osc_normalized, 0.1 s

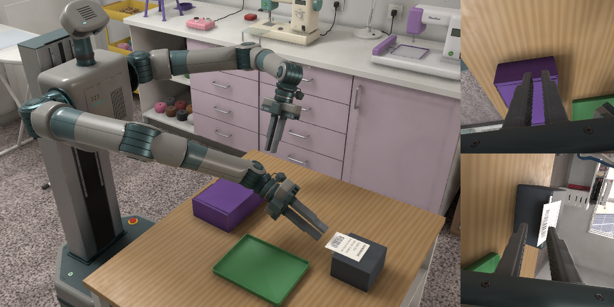R 972 -58 85, 90 -7 -42, 42 -3 91, 30. L 685 187 146, -4 -42 -91, 100 -10 0, 14. Base. Camera 1312 -1033 993, -46 71 -53, 85 53 -3

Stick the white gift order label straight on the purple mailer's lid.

[0.058, -0.004, 0.005, 0.000, 0.000, 0.000, 0.68, 0.000, 0.000, 0.000, 0.000, 0.000, 0.000, 0.79, 0.000, 0.000, 0.000]
